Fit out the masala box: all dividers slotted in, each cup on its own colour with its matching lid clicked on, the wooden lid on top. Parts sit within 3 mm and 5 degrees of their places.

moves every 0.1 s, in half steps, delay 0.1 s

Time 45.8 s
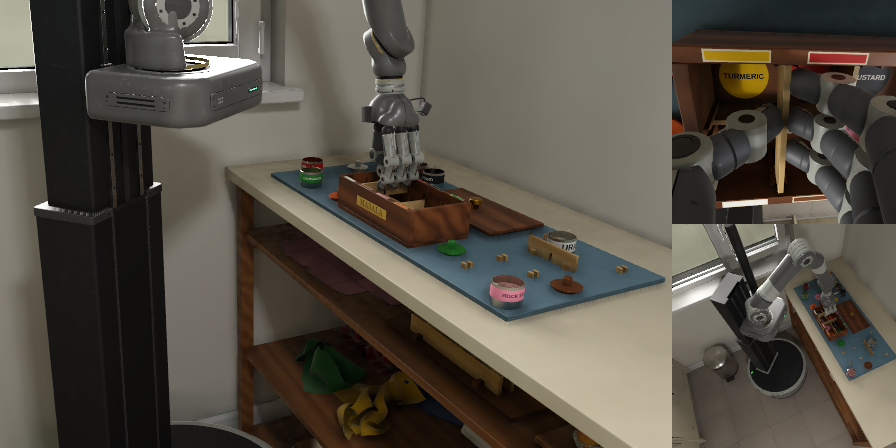C520 R533615627507599490549487413000t500488675i530510677m500510677r470510677e496458600

R500528498508500504500
R500518498508500504500
R500512498
R502506500502500500500
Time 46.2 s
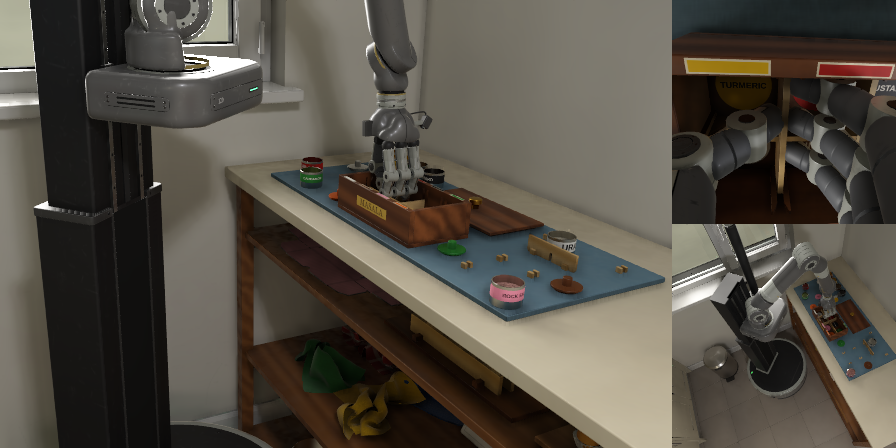C520 R533621627504600494549493413000t500488675i530510677m500510677r470510677e501463600

hold
hold
hold
R500502500t500514494i500492497m500492497r500493498
R500500500t500499500i500499500m500499500r500499500
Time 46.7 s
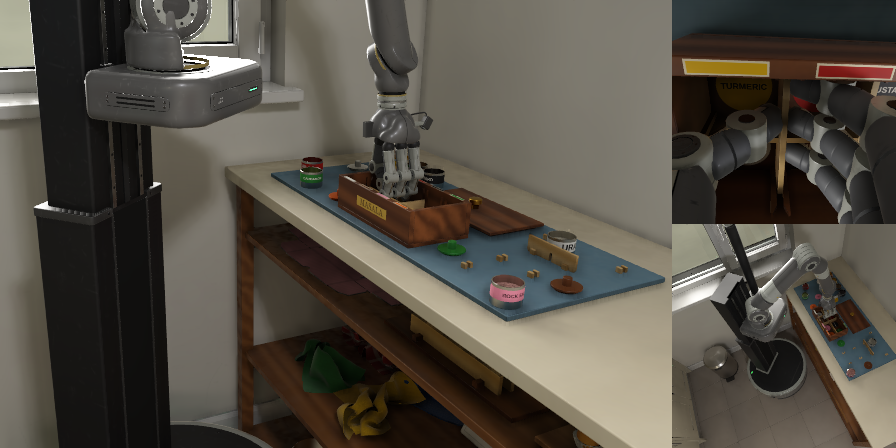C520 R534621627504600495549494413000t500488675i530510677m500510677r470510677e502463598

Rt500499500i500501500m500501500r500501500
R500498500t500498500i500503500m500503500r500503500
Rt500497500i500504500m500504500r500504500
R500492502t500495500i500505500m500506500r500505500
R500474502t500494500i500505500r500505500
